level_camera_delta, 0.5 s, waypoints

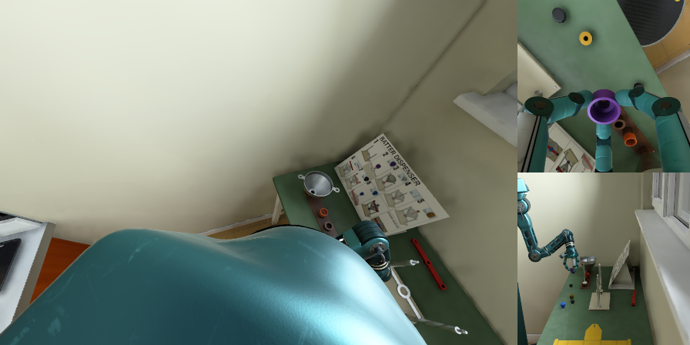R 326 688 40, 0 100 1, -65 -1 76, 32, tips 0 -23 152, 21 12 152, -22 13 152. Base. Camera 875, 0 85 53, 100 0 0

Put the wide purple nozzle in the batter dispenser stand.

R620466412499511499486t500516493i481489490m520488490 B500500500
